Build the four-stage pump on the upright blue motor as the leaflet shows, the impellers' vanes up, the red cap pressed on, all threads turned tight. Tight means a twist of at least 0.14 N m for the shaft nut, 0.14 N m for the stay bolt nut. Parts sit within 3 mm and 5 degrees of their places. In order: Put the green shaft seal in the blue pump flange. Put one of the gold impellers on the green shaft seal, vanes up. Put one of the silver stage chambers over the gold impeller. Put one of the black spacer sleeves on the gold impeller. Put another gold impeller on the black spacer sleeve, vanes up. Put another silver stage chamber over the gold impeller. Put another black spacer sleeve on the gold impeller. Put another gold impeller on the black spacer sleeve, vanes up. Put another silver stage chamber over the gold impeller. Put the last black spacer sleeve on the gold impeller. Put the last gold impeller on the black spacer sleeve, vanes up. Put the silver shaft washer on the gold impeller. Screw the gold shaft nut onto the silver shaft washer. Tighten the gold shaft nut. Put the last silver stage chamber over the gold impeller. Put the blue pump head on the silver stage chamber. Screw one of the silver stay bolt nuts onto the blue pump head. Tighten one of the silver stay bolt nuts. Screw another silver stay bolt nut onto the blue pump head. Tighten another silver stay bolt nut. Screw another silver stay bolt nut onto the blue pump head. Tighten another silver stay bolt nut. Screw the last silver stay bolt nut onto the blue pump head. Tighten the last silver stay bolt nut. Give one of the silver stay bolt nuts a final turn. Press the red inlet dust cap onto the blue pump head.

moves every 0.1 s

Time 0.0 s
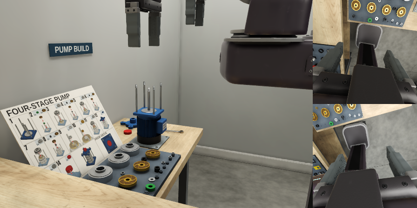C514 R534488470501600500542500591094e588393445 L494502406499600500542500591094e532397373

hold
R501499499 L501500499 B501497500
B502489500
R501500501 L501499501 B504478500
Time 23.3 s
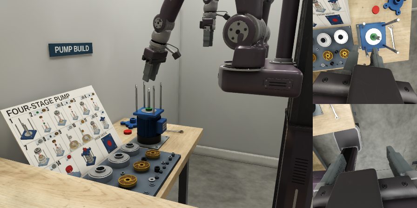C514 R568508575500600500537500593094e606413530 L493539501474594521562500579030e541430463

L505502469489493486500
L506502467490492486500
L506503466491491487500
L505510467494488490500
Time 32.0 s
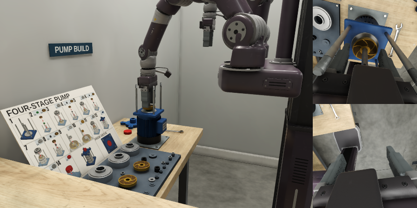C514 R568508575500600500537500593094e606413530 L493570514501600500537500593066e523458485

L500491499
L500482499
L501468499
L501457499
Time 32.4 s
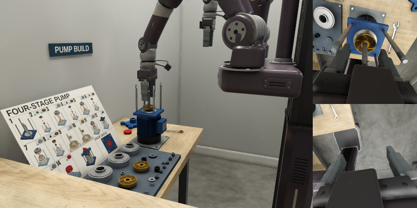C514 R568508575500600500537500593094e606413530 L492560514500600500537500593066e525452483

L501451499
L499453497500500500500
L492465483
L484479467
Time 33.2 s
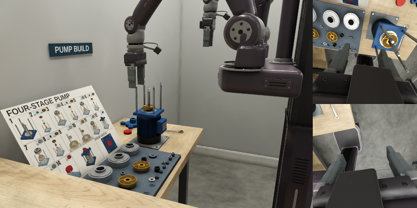C514 R568508575500600500537500593094e606413530 L482544492500600501537499593066e526440467

L486538470
L491548480
L494553486
L495553488
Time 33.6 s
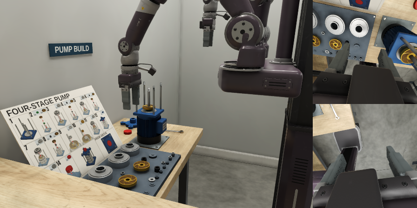C514 R568508575500600500537500593094e606413530 L477563483501600500537499593066e515451465

L496553489
L496553489
L497549490
L498542493
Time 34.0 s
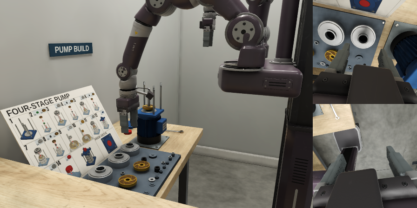C514 R568508575500600500537500593094e606413530 L474587478501600500537500593066e507468466

L499530496
L501519498
L501508499
hold
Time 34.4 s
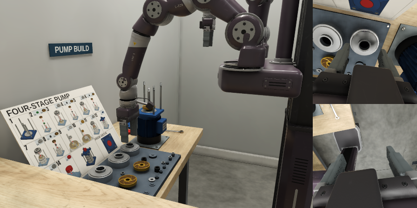C514 R568508575500600500537500593094e606413530 L474594477500600500537500593066e504476466

hold
L501500500
L501501500500500500480
L500508499
L500515499
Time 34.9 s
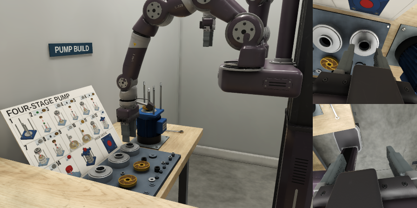C514 R568508575500600500537500593094e606413530 L474596477500600500537500593046e504477466

L501517499
L501515499
L501508499
L501502500
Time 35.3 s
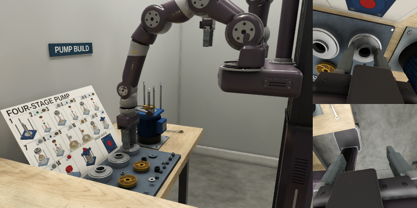C514 R568508575500600500537500593094e606413530 L474602477501600500537500593046e503483467

hold
hold
L500499499500500501479
hold
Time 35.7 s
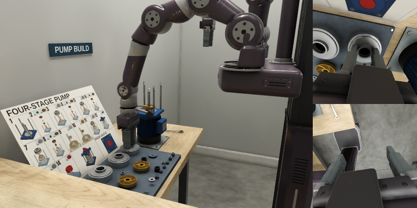C514 R568508575500600500537500593094e606413530 L474602477500600500537500593033e503483467

hold
L501499500
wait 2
L501492500
L501482500
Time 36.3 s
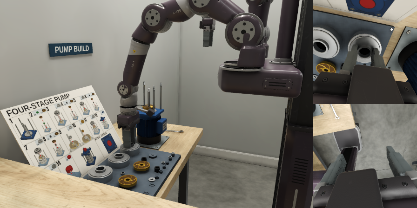C514 R568508575500600500537500593094e606413530 L474600477499600500537500593033e503482467

L501468501
L502456503
L504449506500500499500
L505448509e518461498
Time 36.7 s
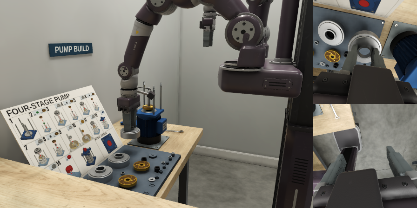C514 R568508575500600500537500593094e606413530 L475582479499600500537500593033e508467466

L505448510e521464498
L506448510
L506448510
L506448510
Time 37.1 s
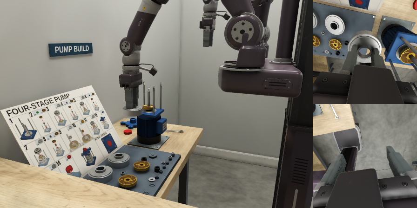C514 R568508575500600500537500593094e606413530 L477563483500600500537500593033e517451465

L505447511
L507449512
L511454520
L515462529
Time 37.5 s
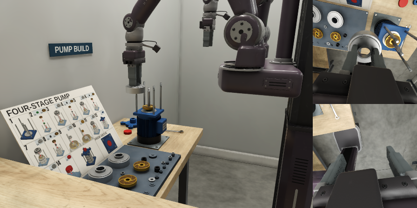C514 R568508575500600500537500593094e606413530 L480542489500600500537500593033e526439465

L520476538
L522488543
L521495541
L518497535
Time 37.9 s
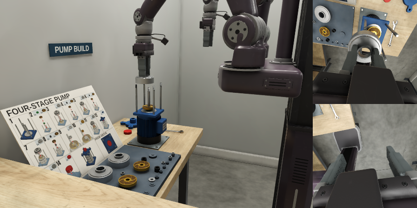C514 R568508575500600500537500593094e606413530 L489535508500600499537501593033e532437472

L514499524501501500500
L509499515
hold
L501498501
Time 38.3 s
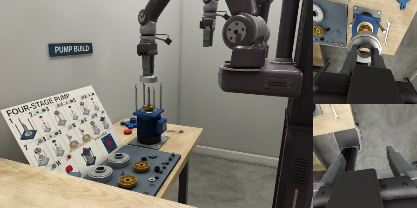C514 R568508575500600500537500593094e606413530 L492535514500600500538500593033e533438475

hold
hold
L501499499
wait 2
L501508499
L501519499
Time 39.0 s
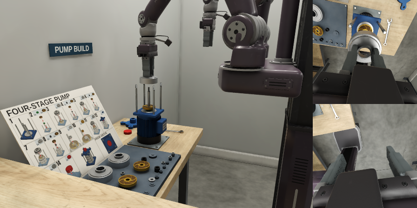C514 R568508575500600500537500593094e606413530 L492538514500600500538500593033e533439476

L501534499
L501545499
L501549499
L501547498
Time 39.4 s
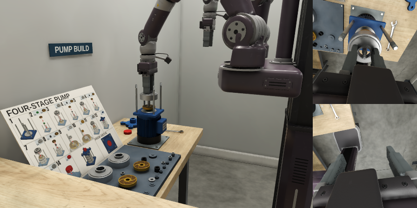C514 R568508575500600500537500593094e606413530 L492555514500600500538500593033e528448481

L501537499
L501527499
L501517499
L501511498
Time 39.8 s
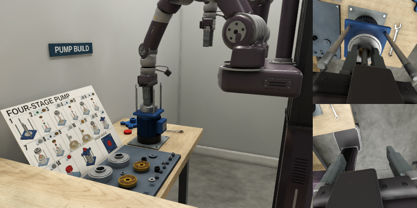C514 R568508575500600500537500593094e606413530 L492569514500600500538500593033e524457484

L501505498
hold
hold
L500499499
hold
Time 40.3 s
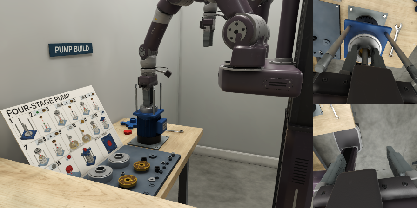C514 R568508575500600500537500593094e606413530 L492569514500600500538500593033e524457484

hold
hold
L501499499500500500511
hold
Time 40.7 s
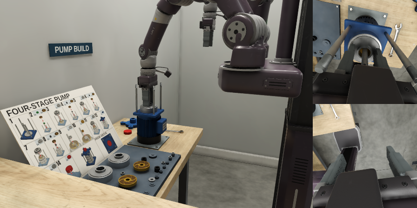C514 R568508575500600500537500593094e606413530 L492569514500600500538500593044e524457484

hold
L501493499
L501484499
L501470499
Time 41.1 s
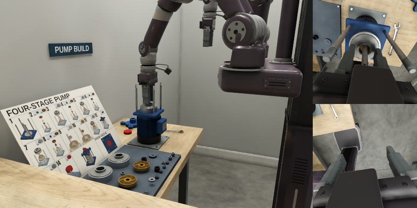C514 R568508575500600500537500593094e606413530 L493565514500600500538500593044e525455484

L501457499
L501449499
L501449496
L502463479500501500500
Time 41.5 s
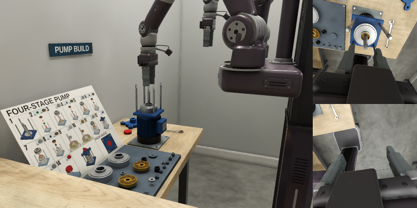C514 R568508575500600500537500593094e606413530 L493544513499600501538500593044e531443478

L505481459499503499500
L507494446499504499500
L507502442500505500500
L507512444500505500500
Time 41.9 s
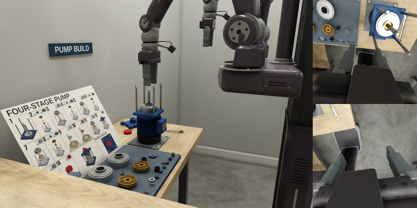C514 R568508575500600500537500593094e606413530 L495543491499600501543499590044e535435466

L507522448499505500500
L506532453499505500500
L506539457499505500500
L506542459499505500500
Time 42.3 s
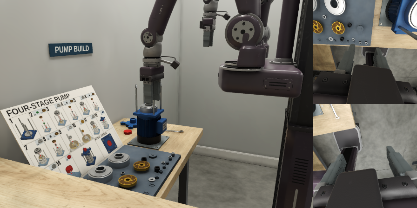C514 R568508575500600500537500593094e606413530 L498557471500600501550499587044e530438459

L505542460499505500500
L506543460499505500500
L506543460499505501500
L506542461499505501500
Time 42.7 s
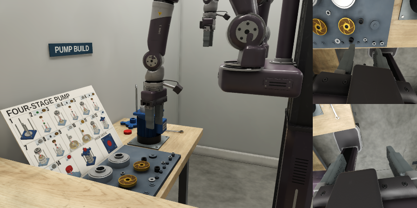C514 R568508575500600500537500593094e606413530 L500576455500600500556499583044e520450452

L505542461500505501500
Re500500501 L505541465500505501500e488538476
Re500499500 L505539471499505501500e498538479
Re500499499 L504531482e502531487
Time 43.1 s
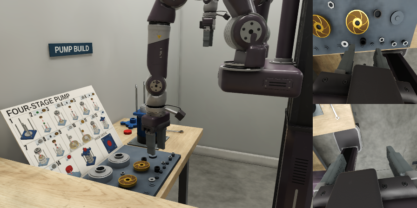C514 R568508575500600500537500593094e606413530 L502593442500600500562500579044e515466443

Re499500500 L503521492500502500500e504522494
L501510498e503511498
L501503499e501503500
Le500500500
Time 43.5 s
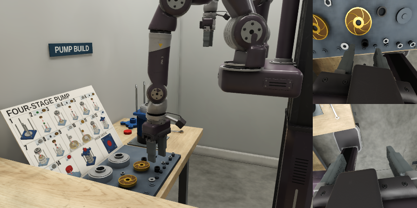C514 R568508575500600500537500593094e606413530 L502597441500600500563499578044e515472441

hold
L500500500500500501484
L500504500
Re500499500 L501509500e501510501
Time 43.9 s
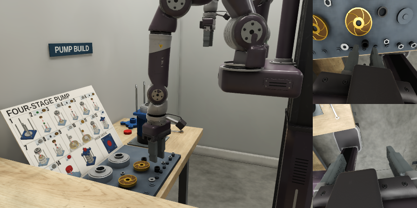C514 R568508575500600500537500593094e606413530 L502599441500600500563500578028e515472441

Re500499500 L502513500e503514501
Re500499500 L501515500e501516501
L501516500e497516501
Re501502499 L500514500e497514501
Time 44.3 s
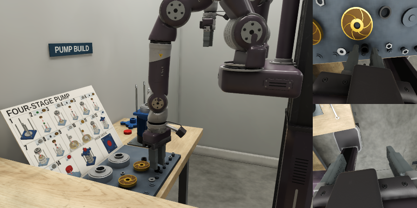C514 R568508575500600500537500593094e606413530 L502606441500600500563500578028e515479441

L501508500e498508500
Le499502500
hold
hold
hold
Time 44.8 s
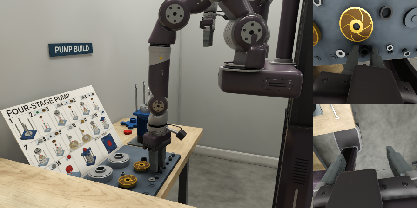C514 R568508575500600500537500593094e606414530 L502607441500600500563500578028e515481441

hold
L500499500
hold
hold
L500500500500500500487
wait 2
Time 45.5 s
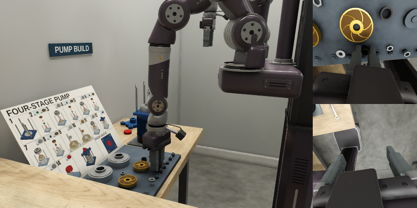C514 R568508575500600500537500593094e606414530 L502607441500600500563500578018e515481441

L501499500
hold
L501499500500500500497
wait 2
L500492500
L500482501
L500468507500499500500
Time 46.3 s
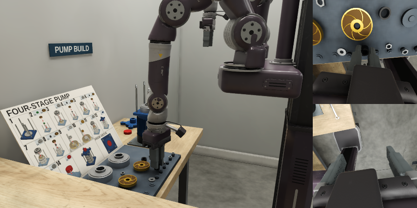C514 R568508575500600500537500593094e606414530 L502603441500600500563500578018e515478441

L499458514500498500500e516463511
L498455523500496500500
L497456530500495499500
L497458533500495499500
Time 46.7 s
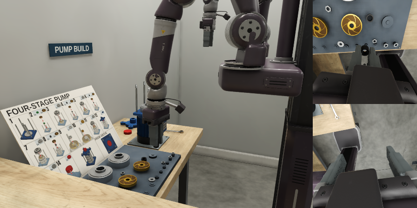C514 R568508575500600500537500593094e606412530 L501585450499600500559500581018e522462448

L496458535500495499500
L496458535500495499500
L496457535501495500500
L497457535501495500500
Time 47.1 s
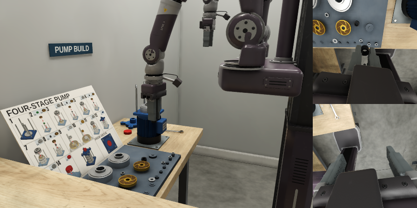C514 R568508575500600500537500593094e606412530 L499567465499600499552501585018e531448455

L497458534501495499500
L496458535501496499500
L495459536500496499500
L495464540500495499500
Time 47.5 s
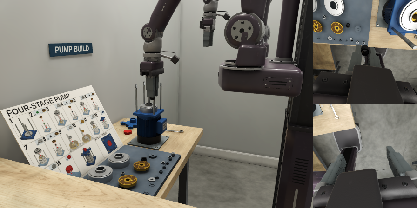C514 R568508575500600500537500593094e606412530 L497551478499600500547501588018e537439459

L495470544501495499500
L494481549501495499500e498503520
L494490552500495500500e493510525
L494496549500496500500e492512526
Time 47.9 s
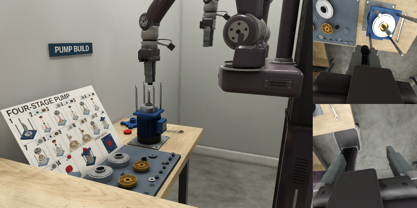C514 R568508575500600500537500593094e606413530 L494540500500600499540501592018e537440467

L495498542501497500500e492511524
L497499530e493508518
Re499499501 L498499519e494503512
hold
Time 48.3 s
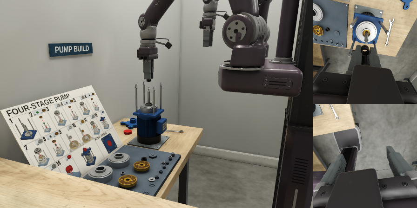C514 R568508575500600500537500593094e606413530 L492540514500600499537501593018e534443475

L501500502
hold
hold
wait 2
L500499498
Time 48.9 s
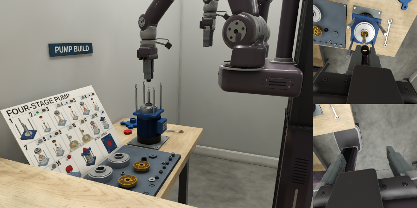C514 R568508575500600500537500593094e606413530 L493540515500600500537500593018e534443475

hold
hold
hold
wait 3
L501507499
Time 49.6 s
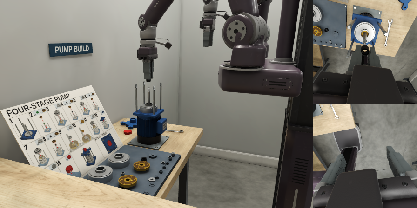C514 R568508575500600500537500593094e606413530 L492540514500600500537500593018e534443475

L501515499
L501521499
L501524499
L501527498
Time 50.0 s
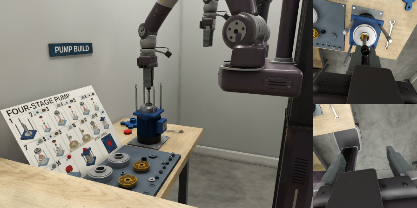C514 R568508575500600500537500593094e606413530 L493550514500600500537500593018e531447478

L501529499
L501532499
L501534499
L501526499
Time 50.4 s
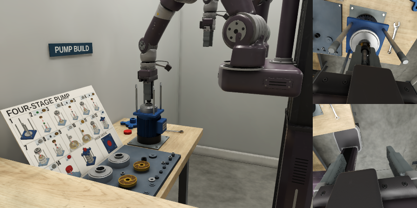C514 R568508575500600500537500593094e606413530 L493564514500600499537500593018e528456481

L500516499
hold
L501501499
hold
hold
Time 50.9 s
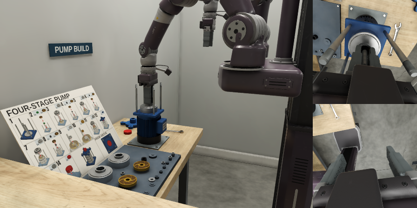C514 R568508575500600500537500593094e606413530 L493567514500600500537500593018e526459482

L500499499500500500540
L501499499500500500540
L501499499500500500540
L501499499500500500520
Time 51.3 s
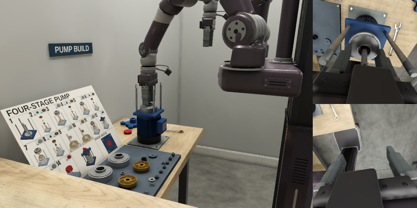C514 R568508575500600500537500593094e606413530 L493567514500600500537500593058e526459482

hold
hold
L501498499
L500491499
L500481499
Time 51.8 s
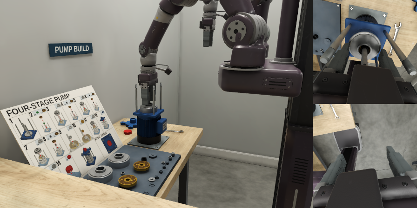C514 R568508575500600500537500593094e606413530 L492566514500600500537500593068e527458482

L501467499
L501456499
L500451496
L500454490
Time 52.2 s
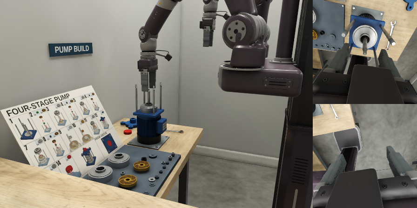C514 R568508575500600500537500593094e606413530 L493549514500600500537500593068e531447477

L498470473500502500500
L497488454500505499500
L497499444500506499500
L496504443500506500500
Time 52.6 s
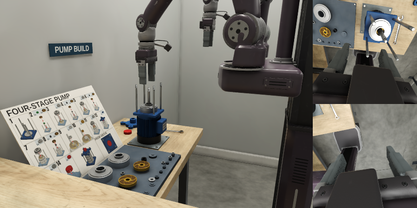C514 R568508575500600500537500593094e606413530 L492542497500600501542499591068e534439466

L497513446499505500500
L498522450499505500500
L498532455499506500500
L497540461499506500500
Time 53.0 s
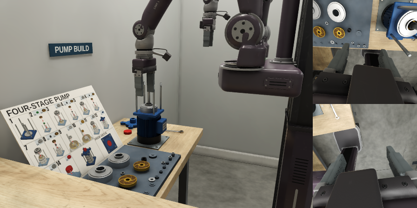C514 R568508575500600500537500593094e606413530 L491549478500600501549499587068e531441458

L498544464499506501500
L498544464499505501500
L498544464499505501500
L499544465500506501500
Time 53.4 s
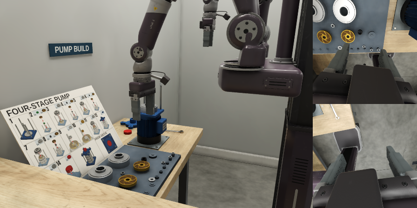C514 R568508575500600500537500593094e606413530 L489570461501600500557499582068e522452453

L499544465500506501500
L498544466499506501500
Re500501500 L499542471499505501500e486536483
L500538477500504501500
